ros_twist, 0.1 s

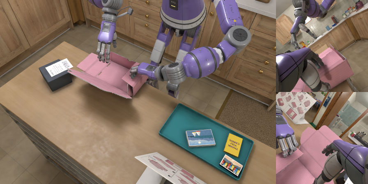R 522 -61 178, 4 2 -100, 95 31 5, 96, tips 15 -8 124, 21 102 125, 4 102 125, -12 102 122. L 498 94 79, 2 -36 -93, -3 93 -36, 54, tips 15 -12 124, 21 -82 126, 4 -80 125, -12 -81 121. Base. Camera 1086 476 864, -51 -35 -79, -56 83 0

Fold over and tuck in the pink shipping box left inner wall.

right_twist: {linear: {x: 0.201, y: 0.041, z: 0.082}, angular: {x: 0.06, y: -0.19, z: 0.17}}
right_gripper: {position: 0.096}
right_thumb: {thumb_x: 0.000, thumb_y: 0.000, thumb_z: 0.000}
right_index: {index_x: 0.000, index_y: 0.000, index_z: 0.000}
right_middle: {middle_x: 0.000, middle_y: 0.000, middle_z: 0.000}
right_ring: {ring_x: 0.000, ring_y: 0.000, ring_z: 0.000}
left_twist: {linear: {x: 0.000, y: 0.000, z: 0.000}, angular: {x: 0.00, y: 0.00, z: 0.00}}
left_gripper: {position: 0.054}
left_thumb: {thumb_x: 0.000, thumb_y: 0.000, thumb_z: 0.000}
left_index: {index_x: 0.000, index_y: 0.000, index_z: 0.000}
left_middle: {middle_x: 0.005, middle_y: -0.013, middle_z: 0.001}
left_ring: {ring_x: 0.000, ring_y: 0.000, ring_z: 0.000}
cmd_vel: {linear: {x: 0.000, y: 0.000}, angular: {z: 0.00}}
